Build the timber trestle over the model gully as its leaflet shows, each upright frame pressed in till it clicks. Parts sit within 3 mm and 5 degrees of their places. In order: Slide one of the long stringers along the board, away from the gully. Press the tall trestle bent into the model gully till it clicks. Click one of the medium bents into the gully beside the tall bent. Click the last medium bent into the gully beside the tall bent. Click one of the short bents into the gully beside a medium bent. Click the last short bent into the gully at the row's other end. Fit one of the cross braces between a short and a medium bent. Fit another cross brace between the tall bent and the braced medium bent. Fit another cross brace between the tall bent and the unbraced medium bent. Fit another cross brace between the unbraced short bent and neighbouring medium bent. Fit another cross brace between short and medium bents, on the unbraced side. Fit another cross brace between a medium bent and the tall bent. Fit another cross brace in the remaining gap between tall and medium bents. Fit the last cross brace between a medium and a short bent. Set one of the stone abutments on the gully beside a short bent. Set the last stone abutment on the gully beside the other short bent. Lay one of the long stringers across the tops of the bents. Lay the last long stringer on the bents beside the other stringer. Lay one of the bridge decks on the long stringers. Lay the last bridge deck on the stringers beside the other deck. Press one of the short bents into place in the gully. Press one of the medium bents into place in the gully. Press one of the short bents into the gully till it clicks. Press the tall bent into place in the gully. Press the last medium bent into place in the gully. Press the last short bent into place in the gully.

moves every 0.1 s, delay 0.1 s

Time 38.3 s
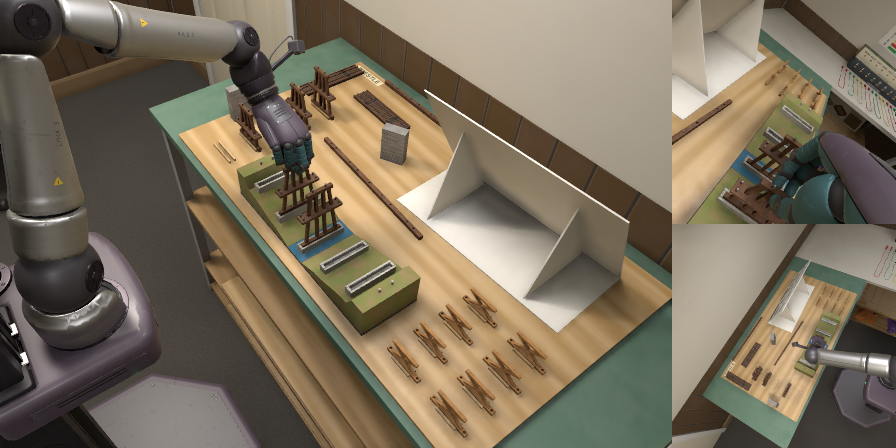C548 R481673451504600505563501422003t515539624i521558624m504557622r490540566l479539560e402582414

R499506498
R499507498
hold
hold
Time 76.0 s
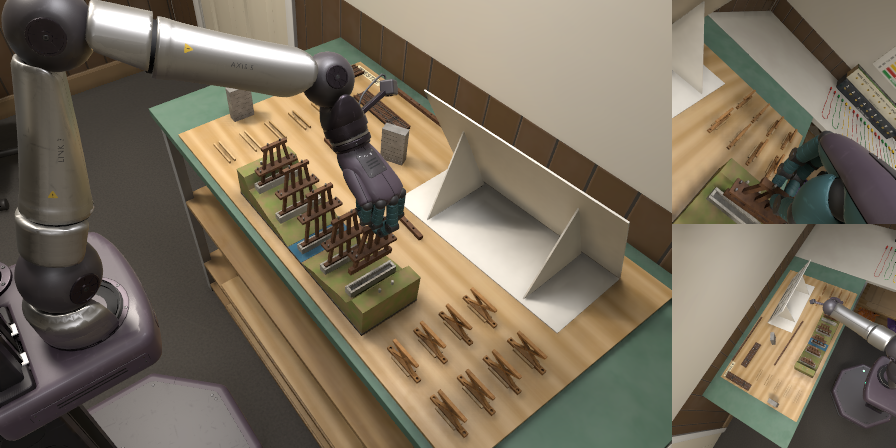C548 R516663403496600498564501423003t515540624i522558624m504557622r490540566l479539560e416580405

R500518498500503499500
hold
R499502499
R499500499500500500500
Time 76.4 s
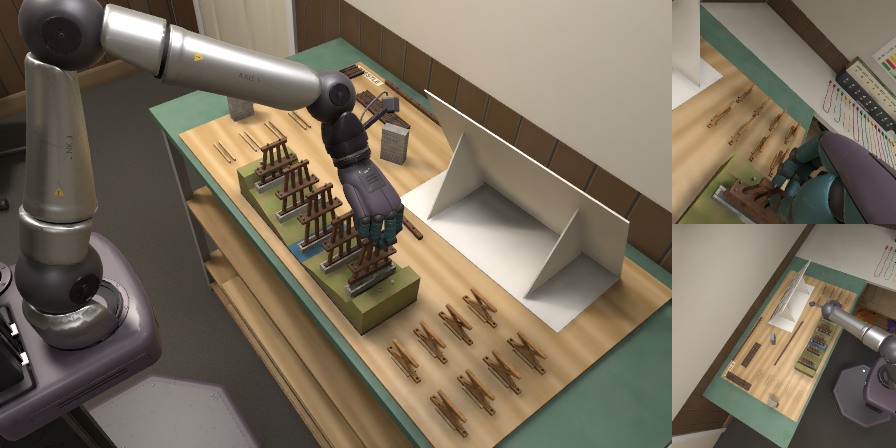C548 R516669402497600498561500421003t515540624i522558624m504557622r490540566l479539560e419582409

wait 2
R500502500
R500503500
R500504500
R499504499
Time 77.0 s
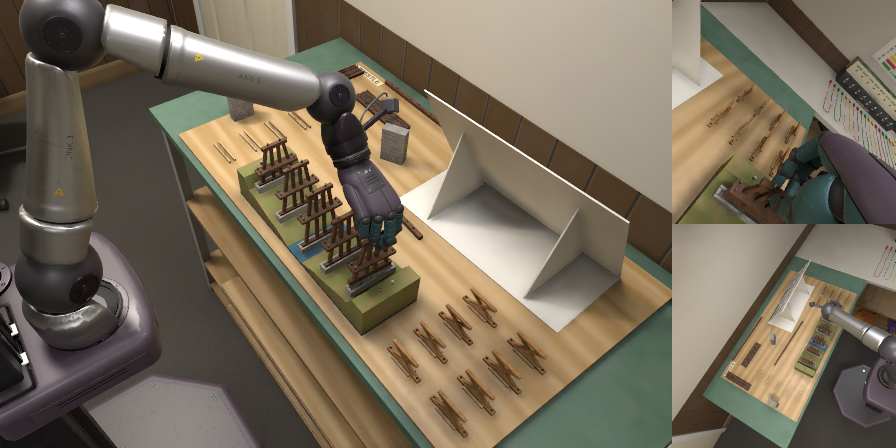C548 R516670403497600498561500421003t515540624i522558624m504557622r490540566l479539560e419582409

R499505499
R500505499
R502504500
R503503501500500499500
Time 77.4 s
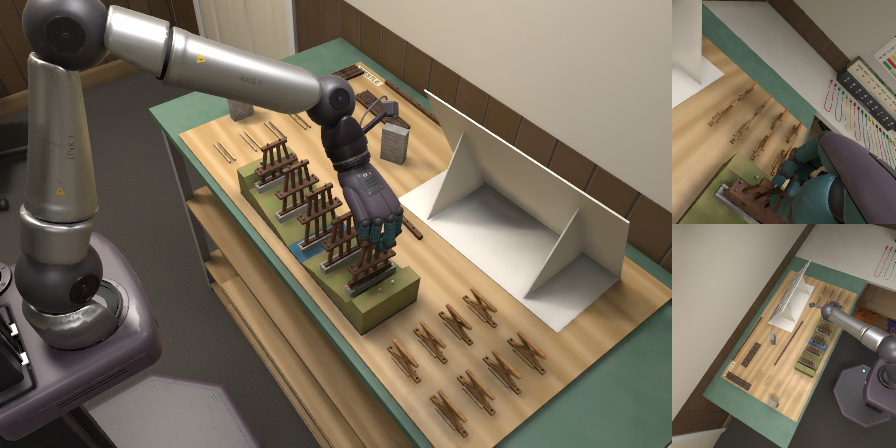C548 R516672403497600498561500421003t515540624i522558624m504557622r490540566l479539560e419583410

R501502500501500498500
R498502499502500496500
R495502496503500496500
R494502496503500495500
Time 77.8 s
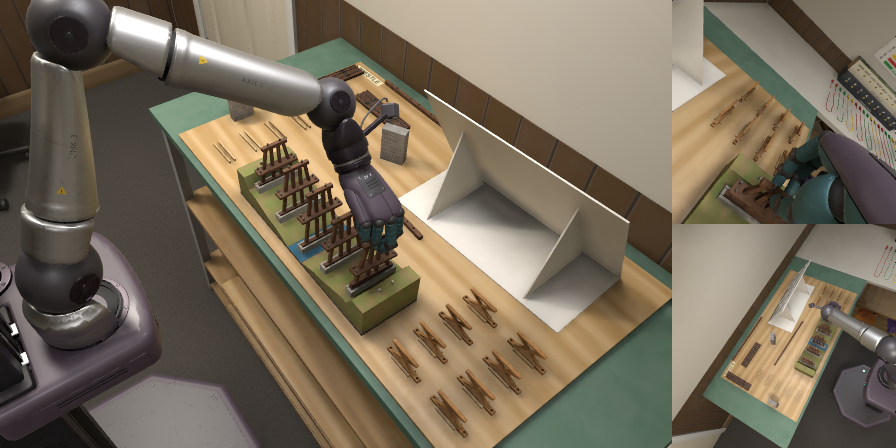C548 R517673403499600498561500421003t515540624i522558624m504557622r490540566l479539560e419583411

hold
hold
R499500498
hold
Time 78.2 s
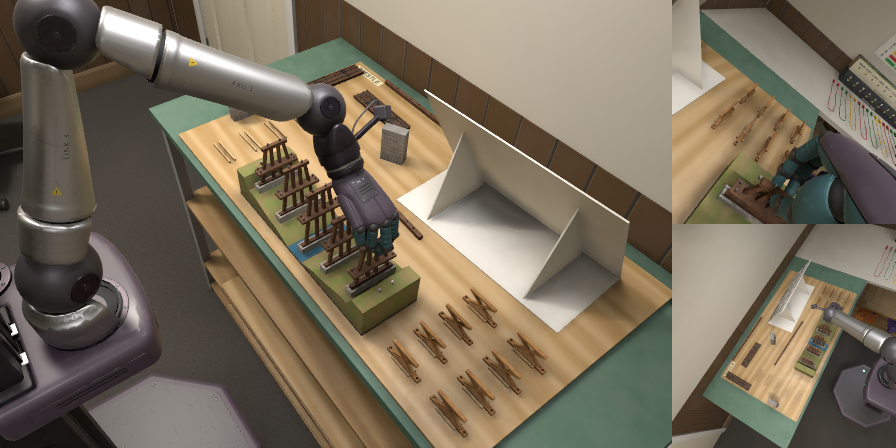C548 R516673402503600501561499421003t515540624i522558624m504557622r490540566l479539560e417582409

hold
hold
R499501498
R499503498
R499506498
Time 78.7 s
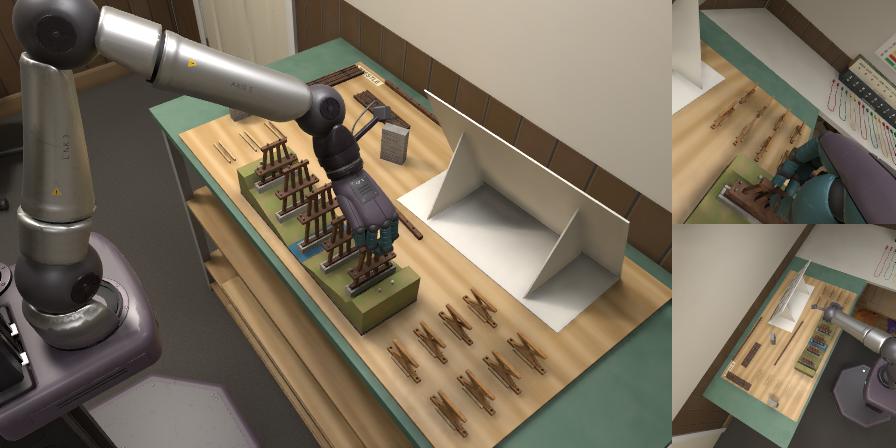C548 R516673402503600501561499421003t515540624i522558624m504557622r490540566l479539560e417582409

R499507499
R499506499
hold
hold
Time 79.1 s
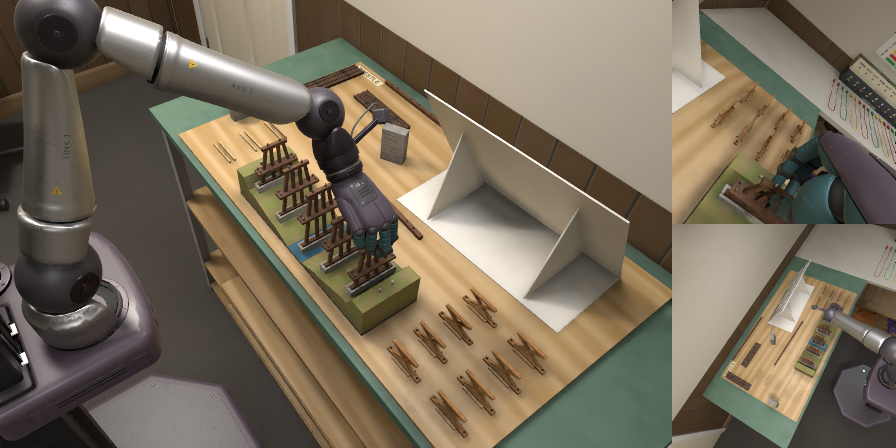C548 R516675402503600501561499421003t515540624i522558624m504557622r490540566l479539560e418582410

Rt500509497i500496499m500496498
Rt500503499i500499499m500498499
Rt500499500i500501500m500501500
R499501499t500497500i500503500m500503500
R500490498t500496500i500505501m500505501
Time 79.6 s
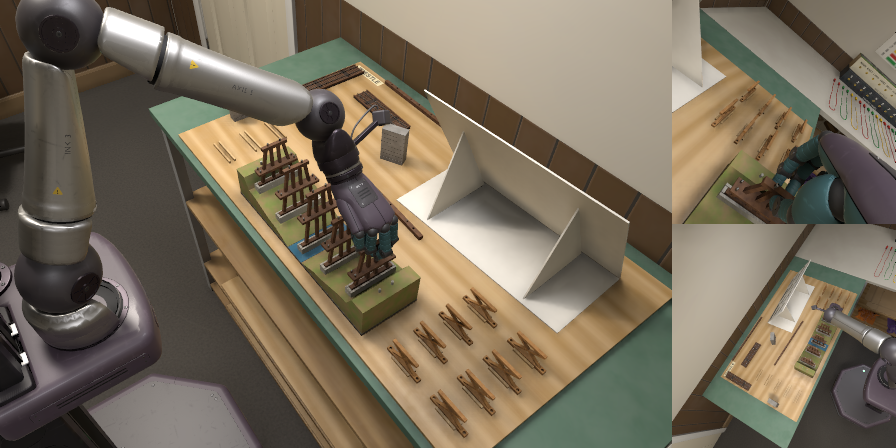C548 R516676402503600501561499421006t515538624i522559624m503558622r490540566l479539560e418582410

R503478497t500490500i500507501m501509502
R510470493501498500500i501503500m502506502
R518470489500494500500i501501500m502501502
R527479485500485500500t500498500i501500500m502499501
